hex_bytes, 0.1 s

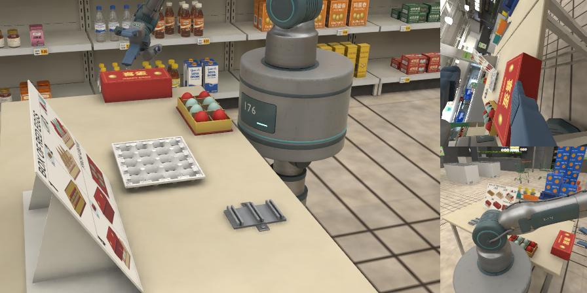R -294 586 1860, -16 33 -93, -4 94 34, 88. Base. Camera 673, 1 43 90, 100 -2 0

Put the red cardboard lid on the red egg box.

7EF82A8128087107D906D800800800
